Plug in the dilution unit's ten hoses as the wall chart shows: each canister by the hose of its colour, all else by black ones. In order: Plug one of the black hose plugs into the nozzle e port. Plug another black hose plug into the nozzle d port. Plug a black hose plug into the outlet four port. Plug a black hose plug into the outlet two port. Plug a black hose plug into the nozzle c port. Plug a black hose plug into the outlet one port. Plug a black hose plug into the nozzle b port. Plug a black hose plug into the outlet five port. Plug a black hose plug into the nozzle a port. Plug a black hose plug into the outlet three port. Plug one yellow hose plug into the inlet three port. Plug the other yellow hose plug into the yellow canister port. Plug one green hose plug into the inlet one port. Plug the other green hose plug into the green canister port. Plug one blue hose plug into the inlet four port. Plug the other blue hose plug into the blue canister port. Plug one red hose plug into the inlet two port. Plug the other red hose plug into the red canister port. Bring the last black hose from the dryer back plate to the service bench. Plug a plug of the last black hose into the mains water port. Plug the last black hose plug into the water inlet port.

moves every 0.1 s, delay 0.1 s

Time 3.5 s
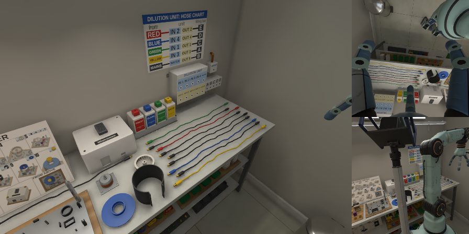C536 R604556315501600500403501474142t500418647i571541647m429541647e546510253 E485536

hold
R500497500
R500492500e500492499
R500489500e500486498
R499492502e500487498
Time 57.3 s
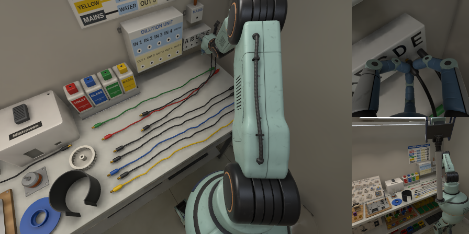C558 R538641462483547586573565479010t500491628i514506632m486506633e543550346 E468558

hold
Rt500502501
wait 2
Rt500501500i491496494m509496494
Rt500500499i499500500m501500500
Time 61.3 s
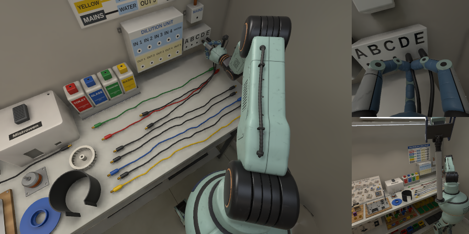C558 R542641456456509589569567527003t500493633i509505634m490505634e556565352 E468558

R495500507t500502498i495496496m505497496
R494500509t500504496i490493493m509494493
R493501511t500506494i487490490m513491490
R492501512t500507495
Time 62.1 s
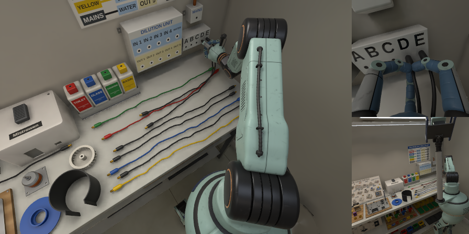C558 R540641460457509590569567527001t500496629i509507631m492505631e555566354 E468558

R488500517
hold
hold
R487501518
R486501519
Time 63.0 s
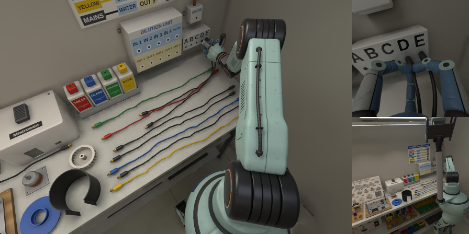C558 R539641461457509590569567526001t500496627i509508629m492506629e554567355 E468558

hold
R489501515
R493500509
R497501505
R499500501501499500500
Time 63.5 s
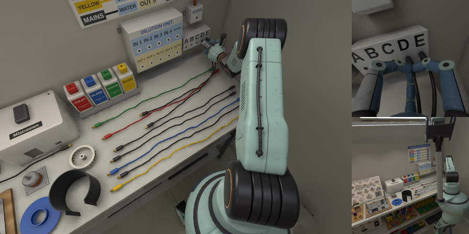C558 R540641460457509590570567527001t500496629i508508630m492506630e555566353 E468558

R498500500503496501500
R496500501505493503500
R495501504504495502500m512493492
R494500507
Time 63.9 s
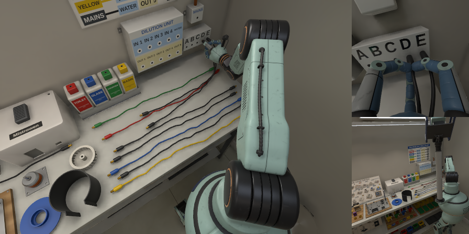C558 R541641458452505588567567533001t500495631i508507632m491505632e557568353 E468558

R492500509
R492500511
R491500513
R490500514
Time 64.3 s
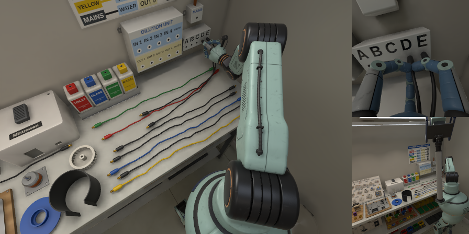C558 R540641459451504587566567534001t500495630i508507632m492505632e557570354 E468558

R490501513
R490500514
R490500514
hold
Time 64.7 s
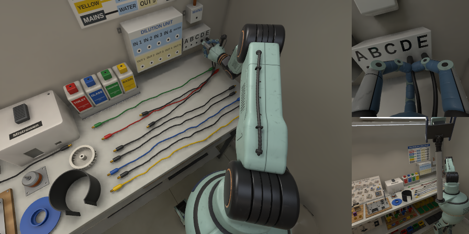C558 R539641461451504587566567534001t500495629i508506631m492505631e556571355 E468558

hold
R496500506t500505499i490492495m510494495
R501500499t500497501i498497499m502499499
R502500498t500487503i507502501m493504501
R501500499t500484502i510505501m490506501
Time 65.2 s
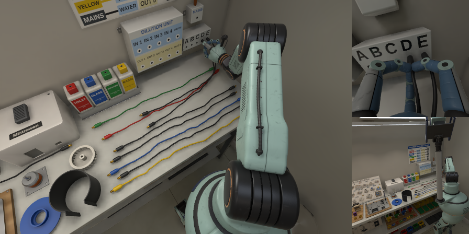C558 R540641459451504587566567534001t500494630i508506631m491504631e557570354 E468558

R502500498t500484503i511505502m489508502
R503500496t500493500
R502499494t500498500i503501500
R500496492t500501500
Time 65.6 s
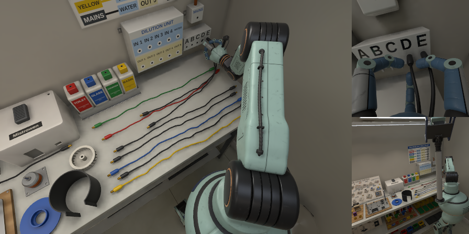C558 R541641457451504587566567535028t500477633i518511633m481511633e558569353 E468558

R497491484i499500500
R493487474500500499500
R488487467498502493500m501499499
R484490465495504485500
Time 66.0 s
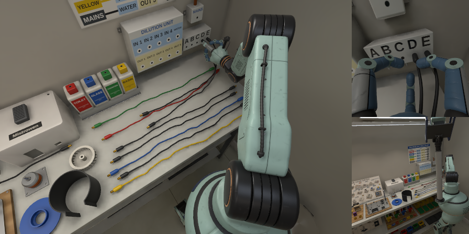C558 R539637448452505587568565534029t500478633i519511633m480512633e556558349 E468558

R481493465494505478500m502499500
R480498467493504475500
R479501467492502473500
R478503468492499472500
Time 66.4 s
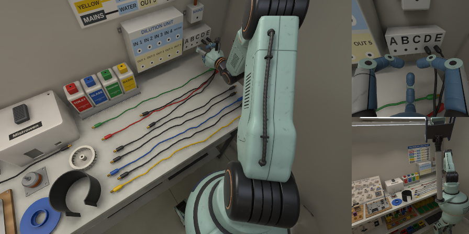C558 R532636433463527589588542524027t500478633i518511633m481511633e546539339 E468558

R477504469491496472500
R477505468491494472500
R477505467491492473500
R477505468490491475500
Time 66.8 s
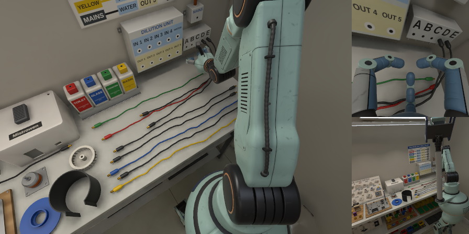C558 R523638421473548584596510526027t500478633i518511633m482511633e538530331 E468558

R478505468489489476500
R478505467489487477500
R478505467489485478500
R477505467488483480500
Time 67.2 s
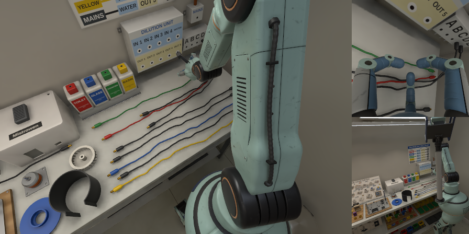C558 R514641406482568571589479542027t500478633i518511633m482511633e530522321 E468558

R477505468487482483500
R477505468486481485500
R476505467485480487500
R475506467485479489500
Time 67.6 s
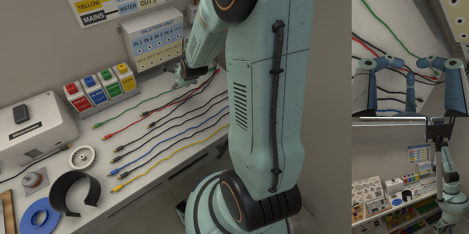C558 R504644391486584553566468568027t500478633i518511633m482511633e525517313 E468558

R475506467484478492500
R474506467484477495500
R474506468484476499500
R475507468483476502500
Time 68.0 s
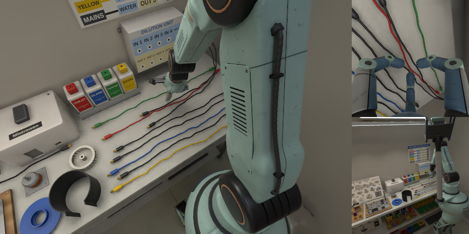C558 R493647375485595527535479591027t500478633i518511633m482511633e522517311 E468558

R476509469482476505500
R478513472482478507500
R480519477483480509500
R485524484484484510500
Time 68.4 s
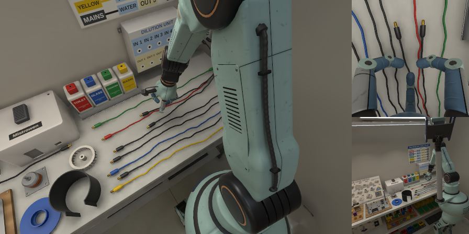C558 R481652358474596491497508600027t500478633i518511633m482511633e517523318 E468558

R491524491489490507500
R496521495495496504500
R498512498
hold
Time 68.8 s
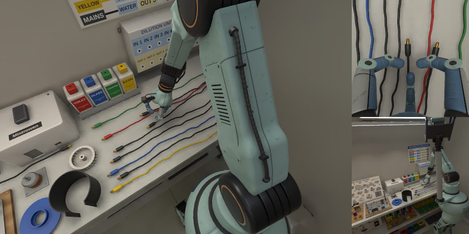C558 R477660353468592475483520596027t500478633i518511633m482511633e515530325 E468558

R500501500500500500500
hold
hold
R492501501
R483503502500499500500
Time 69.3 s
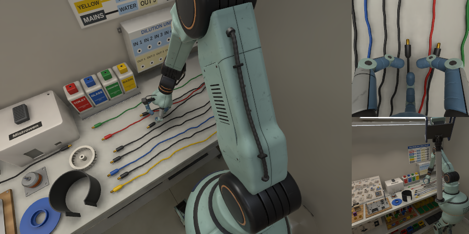C558 R477662354468591475483520596027t500478633i518511633m482511633e515531326 E468558

R477505502
R473506502
R479509502
R488512501
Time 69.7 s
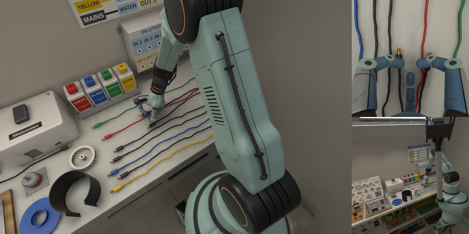C558 R468663354469591475482521596027t500478633i518511633m482511633e510534327 E468558

R495513500500499501500
R498512500
R499507502
R497502504
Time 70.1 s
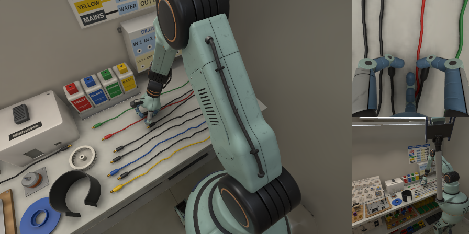C558 R464669354468591474481521596027t500478633i518511633m482511633e507538330 E468558

R494501507
R492501510
R491501512
R491501512m499502501
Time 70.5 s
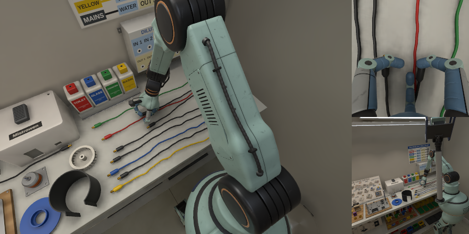C558 R462669357468591474481520596026t500478633i518511633m482510632e506540331 E468558

R490501512m498502501
R491500512
R494498508
R499496502m499502501
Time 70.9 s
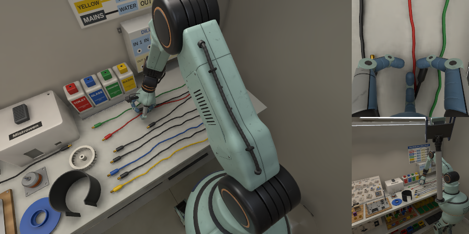C558 R458669362468591474481520596027t500479633i518511633m482510632e504543332 E468558

R503490496
R508484491m501500500
R517488483
R526495474
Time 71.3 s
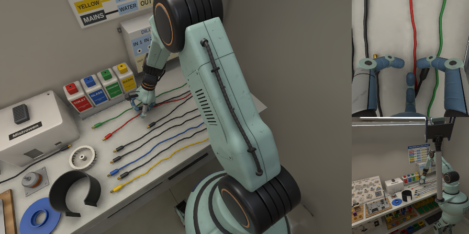C558 R459665361468591474481520596028t500479633i518511633m481512633e506540330 E468558

R529499471
R528500471
R521505478
R514510486
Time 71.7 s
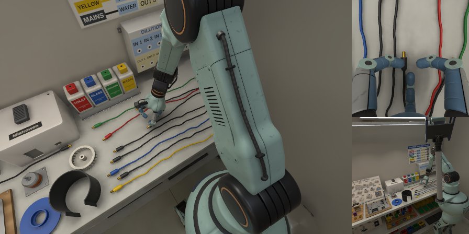C558 R471664349468591475481520596027t500479633i518511633m482511633e511532326 E468558

R507513493
R502512498
R499507502
R496503504
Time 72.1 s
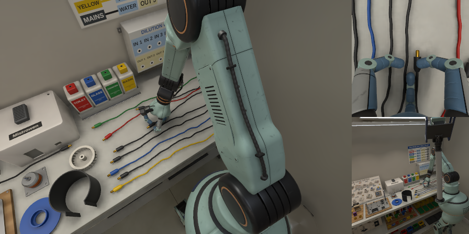C558 R475669345468591474481520596027t500479633i518510632m482511633e511534327 E468558

R494501507
R492501510
R490501512m499501500
R490501512
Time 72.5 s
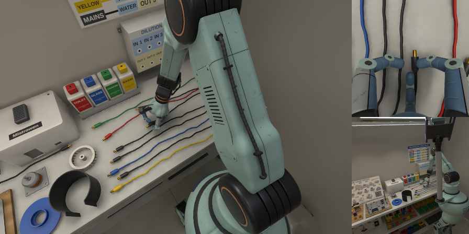C558 R473669348468591474481520596026t500479633i518511633m482510633e510535328 E468558

R490501511
R491500511
R494498507
R498496502m499502501
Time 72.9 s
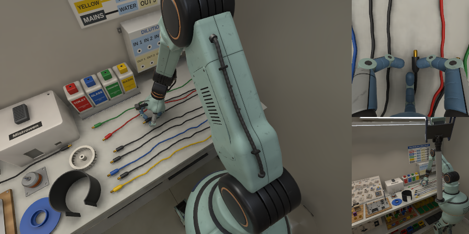C558 R469669353468591474481520596026t500479633i518511633m482510632e509537330 E468558

R502491500499503500500
R505486501497506499500m500500501
R506489502493512499500m500499500
R506495503490518498500
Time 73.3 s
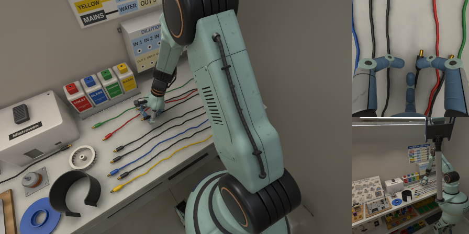C558 R469665354468591474486522596027t500479633i518511633m481511633e510535328 E468558

R505499504488521498500
R505500504488522498500
R506500504488522497500
R506500505488522497500
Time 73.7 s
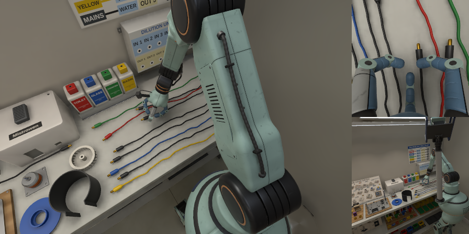C558 R471664355462587470516539591027t500479633i518511633m481511633e513536331 E468558

R506500504488522498500
R505500504489520498500
R503500502492514499500
hold
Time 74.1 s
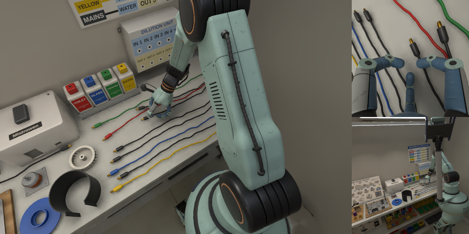C558 R474664357455583468545552573027t500479633i518511633m481511633e517538334 E468558

hold
R500500500
R501500500500501499500
R502501502496508499500
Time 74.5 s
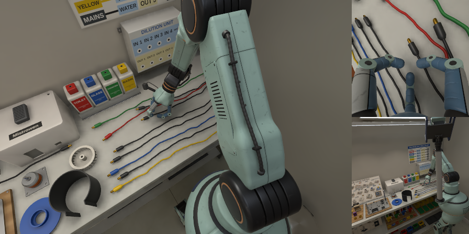C558 R474664357453582468548554569027t500479633i518511633m481511633e517538334 E468558

R504501503491517498500
R506500504488521498500
R506499504488521498500
R503500503493513498500
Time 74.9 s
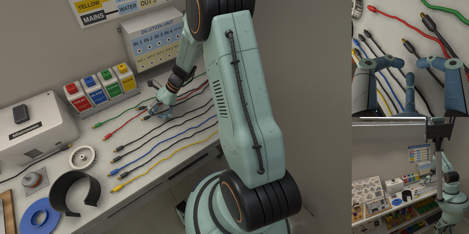C558 R476664358447579469564561547027t500479633i518511633m481511633e519539335 E468558

R501501501497505499500
hold
R500500500
R499500500
R491501498501500500500
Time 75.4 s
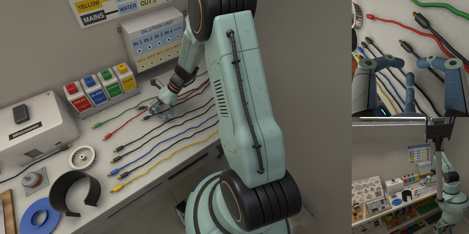C558 R476664359446579470569562538027t500479633i518511633m481511633e521539336 E468558

R482503496501501500500
R478504496500502500500
R480504496
R485505497500501500500
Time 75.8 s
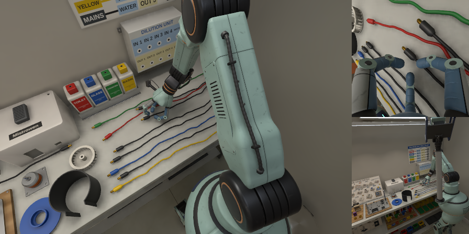C558 R470665358446579471569562537027t500479633i518511633m481511633e517540335 E468558

R490508498
R494509499
R497508499
R500508500
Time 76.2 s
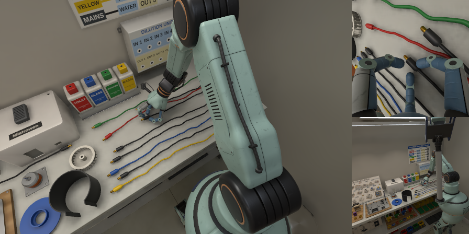C558 R465668357446579471570562537027t500479633i518511633m481511633e513542336 E468558

R500507500
R500504500
Rm501502500
hold
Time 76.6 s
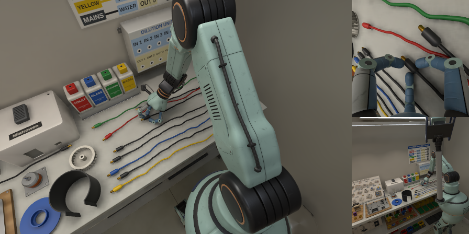C558 R465670357446579472570561537026t500479633i518509632m481509632e513544337 E468558

Ri501503501m501503501
Rt500505500i496500501m505501501
Rm505500501
Rt500505500i495499500m505499500
Rt500504500i495499500m505499500
Rt500499500i495499500m505499500
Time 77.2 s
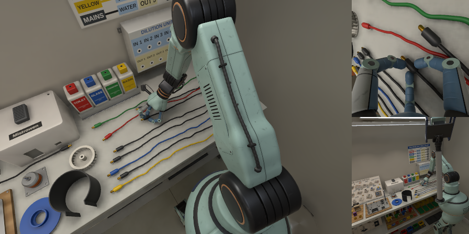C558 R465670357446579472570561537019t500483633i516507633m484507633e513544337 E468558

Rt500500499i498500499m502500499
Rt500502498i496499497m504499497
Rt500504498i495499497
Rt500505498i494499497m506499497
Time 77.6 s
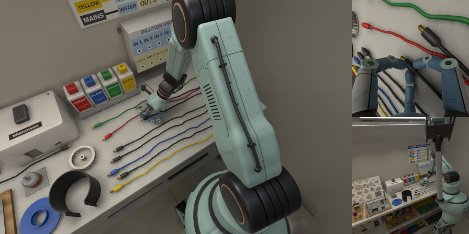C558 R465670357446579472570561537015t500483632i514506632m486506632e513544337 E468558

Ri493498497m506498497
Ri492497496m507497496
R500500500t500503499i492497495m508497495
R500497499t500503499i491497494m509497494
R500493499t500503499i490496493m510496493
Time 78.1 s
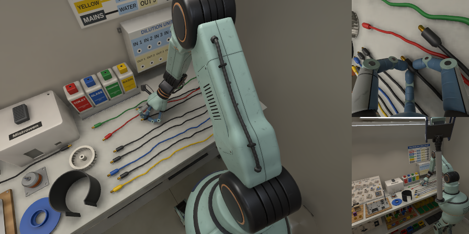C558 R465670357445579471570562537013t500486630i514506632m486506632e513544337 E468558

R500491500t500503499m511496493
R500489500t500502500
R500486500i489496493
R500483500
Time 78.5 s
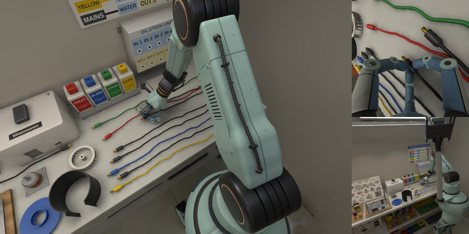C558 R465666357445579471570562537012t500487630i514506632m486506632e514541335 E468558

R500482500
R500487500i489497492
Rm511496492
Rt500501500
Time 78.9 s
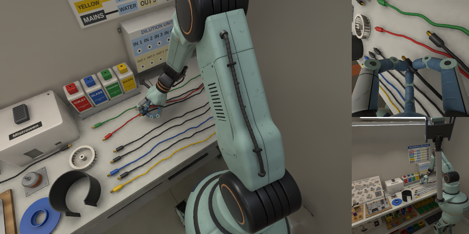C558 R465659357445579472570562537012t500487630i514506632m486506632e515536332 E468558

hold
Rt500501501m512497492
Ri488497492
R500499501500501500500
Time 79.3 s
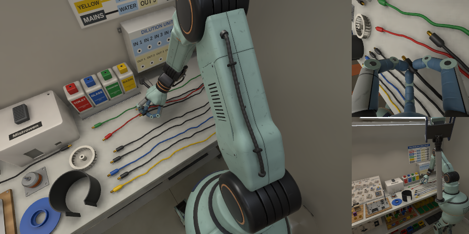C558 R465659357445579471570562537012t500487630i514506632m486506632e515536332 E468558

R504487505501507501500
R509474511501515502500
R515469518501520503500
R519470526501523503500
